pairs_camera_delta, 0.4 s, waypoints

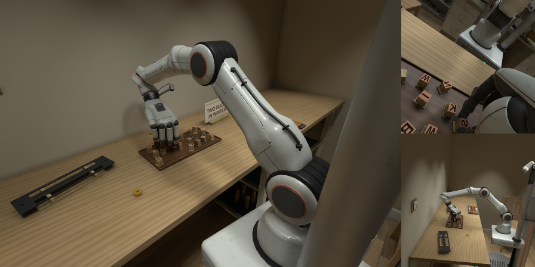R -131 45 853, 2 89 46, 57 36 -74, 0, tips 20 51 175, 31 82 177, 9 62 100, -14 57 89, -30 56 81. Base. Camera 1264, -2 -89 -46

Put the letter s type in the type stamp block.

position x=+5 y=-15 z=-6 rotation rx=+0.2 ry=-0.7 rz=-0.3 thumb thumb_x=+8 thumb_y=+22 thumb_z=-8 index index_x=-5 index_y=-23 index_z=-10 middle middle_x=+0 middle_y=+0 middle_z=-7 ring ring_x=+0 ring_y=+1 ring_z=-7 little little_x=+0 little_y=+2 little_z=-5 | base forward=+0 left=+0 turn_left=+0.0
